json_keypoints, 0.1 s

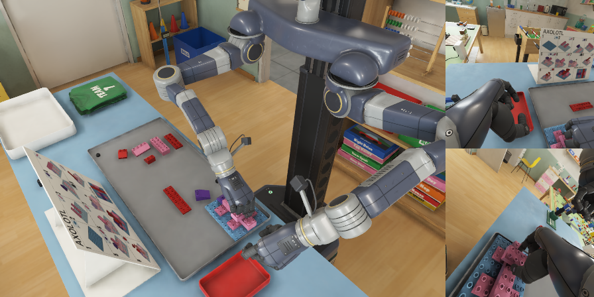R 414 151 834, 0 0 -100, 3 100 0, 14, tips 15 26 124, 15 66 125, 7 45 63, -10 43 56, -22 42 51. L 512 303 951, -4 -68 -73, -99 -5 9, 15, tips 17 -26 107, 17 -67 108, 6 -44 74, -10 -40 66, -22 -39 59. Base. Camera 830 625 1649, -45 -60 -67, -78 63 -4
{"right": {"points": [414.3, 150.6, 954.3, 413.6, 133.7, 834.3, 414.8, 167.9, 834.3], "thumb": [14.7, 25.9, 124.0], "index": [14.9, 65.6, 125.1], "middle": [6.6, 44.8, 63.1], "ring": [-10.3, 42.6, 56.1], "little": [-22.0, 42.0, 50.9]}, "left": {"points": [516.0, 384.8, 1038.1, 494.4, 302.2, 952.1, 528.7, 303.8, 948.9], "thumb": [17.0, -26.0, 106.8], "index": [17.4, -67.5, 107.9], "middle": [6.5, -43.5, 74.3], "ring": [-9.8, -40.0, 65.9], "little": [-21.5, -39.5, 59.3]}, "base": [0.0, 0.0, 0.000]}

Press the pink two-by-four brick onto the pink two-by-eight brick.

{"right": {"points": [415.5, 150.1, 947.6, 414.8, 140.0, 827.7, 415.4, 160.1, 827.6], "thumb": [18.3, 61.2, 110.0], "index": [21.2, 31.8, 109.9], "middle": [6.5, 44.8, 63.1], "ring": [-10.7, 42.1, 56.0], "little": [-21.5, 41.5, 51.0]}, "left": {"points": [517.5, 385.7, 1037.4, 495.5, 303.0, 951.4, 530.3, 304.7, 948.1], "thumb": [17.2, -25.5, 106.8], "index": [17.4, -67.6, 108.0], "middle": [6.5, -43.9, 73.7], "ring": [-9.9, -40.1, 65.4], "little": [-21.3, -39.5, 59.0]}, "base": [0.1, 0.0, 0.000]}
